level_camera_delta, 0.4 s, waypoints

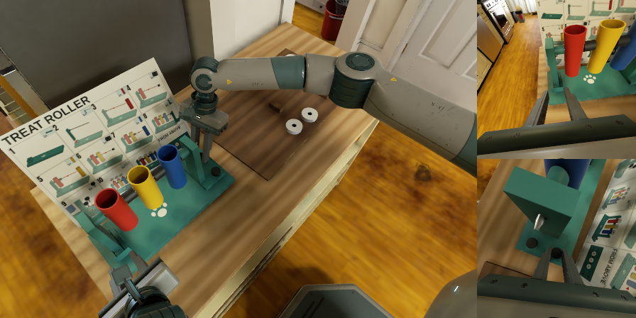R -113 702 463, -14 95 -26, -86 1 51, 26. L -244 635 133, -53 67 51, 69 0 72, 40. Base. Camera 1623, 0 84 54, 100 0 0

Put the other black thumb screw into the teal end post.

R500502500487592474496 L500500500 B500500500
